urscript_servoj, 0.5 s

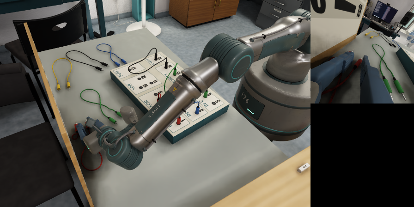R joints -13 80 45 -75 75 -64, 821 -60 780, 28 -89 -35, -94 -33 11, 24. Torso joints 95. Base. Camera 822 519 1402, -28 -66 -70, -93 37 3
servoj([-0.2200, 1.3965, 0.7805, -1.3118, 1.3029, -1.1241])
rq_move(188)
set_torso([0.095])
set_base([0.000, 0.000, 0.0000])

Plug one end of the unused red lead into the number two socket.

servoj([-0.2197, 1.4040, 0.7770, -1.3131, 1.3027, -1.1217])
rq_move(216)
